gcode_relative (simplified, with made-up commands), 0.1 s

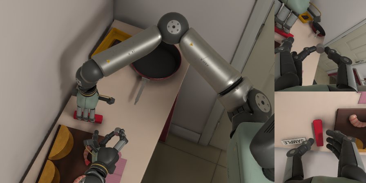R 591 -357 933, 0 -1 -100, 15 99 -1, 34, tips 0 -27 145, 23 25 147, 0 25 147, -23 25 146. L 484 -219 1027, -31 -92 -23, -76 9 65, 21, tips 0 20 144, 23 -78 145, 0 -18 146, -23 -78 145. Base. Camera 487 479 2426, -4 -53 -85, -100 -3 7

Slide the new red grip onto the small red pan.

T1 G91 G1 X0.9 Y-0.9 Z-4.3 A0.0 B0.0 C0.0 S35.6
T1 M100 (index) 0.0 1.9 0.1
T1 M100 (ring) 0.0 1.9 0.1
T2 G91 G1 X0.0 Y0.0 Z0.0 A0.0 B0.0 C0.0 S6.2
